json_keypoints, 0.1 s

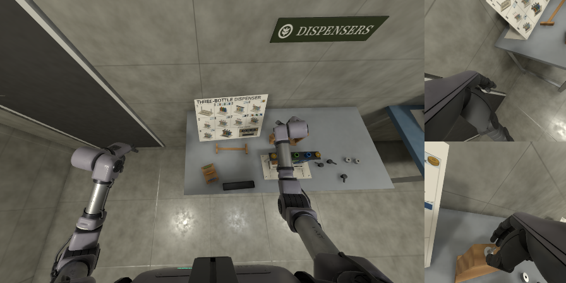R 573 -443 174, 4 -4 -100, 76 -64 6, 24, tips 15 27 124, 22 67 125, 5 66 125, -11 40 66, -27 38 60. L 394 404 240, -22 22 -95, -92 26 28, 96, tips 15 12 123, 26 -105 124, 5 -106 125, -16 -106 122, -40 -102 103. Base. Camera 216 -1 916, 36 -1 -93, -3 -100 0
{"right": {"points": [568.4, -438.1, 294.2, 556.5, -428.3, 173.2, 590.4, -456.8, 175.7], "thumb": [14.9, 27.2, 124.3], "index": [22.2, 66.8, 125.2], "middle": [5.0, 66.4, 125.5], "ring": [-11.3, 40.4, 65.6], "little": [-27.0, 37.7, 60.0]}, "left": {"points": [420.3, 377.7, 353.7, 339.9, 419.5, 255.9, 447.1, 389.2, 223.6], "thumb": [15.0, 12.0, 123.1], "index": [25.9, -105.4, 124.4], "middle": [5.0, -106.2, 125.3], "ring": [-16.1, -106.4, 121.7], "little": [-39.7, -102.0, 103.2]}, "base": [0.0, 0.0, 0.000]}

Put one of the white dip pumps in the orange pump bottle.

{"right": {"points": [568.2, -438.0, 284.2, 559.3, -430.6, 163.3, 587.8, -454.6, 165.5], "thumb": [14.9, 32.2, 124.3], "index": [22.2, 62.8, 125.2], "middle": [5.0, 61.4, 125.5], "ring": [-11.6, 40.5, 64.9], "little": [-27.1, 37.7, 60.3]}, "left": {"points": [420.3, 377.2, 353.9, 340.0, 419.1, 256.2, 447.2, 388.8, 223.9]}, "base": [-0.1, -0.1, 0.000]}
